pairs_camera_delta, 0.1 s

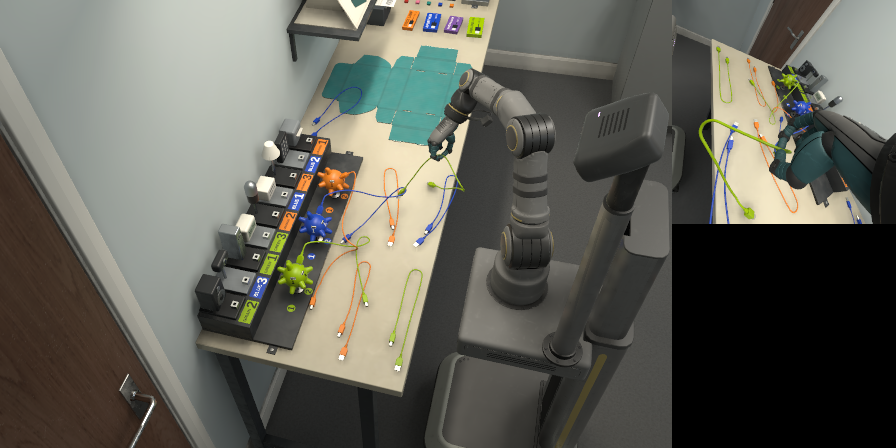R 281 -178 1798, 10 69 72, -90 37 -23, 0, tips 16 32 90, 19 42 91, 5 37 53. Base. Camera 1491, -7 -64 -77

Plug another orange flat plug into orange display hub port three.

thumb thumb_x=+0 thumb_y=+7 thumb_z=-3 index index_x=-2 index_y=-6 index_z=-4 middle middle_x=+0 middle_y=+0 middle_z=+0 | base forward=+0 left=+0 turn_left=+0.0
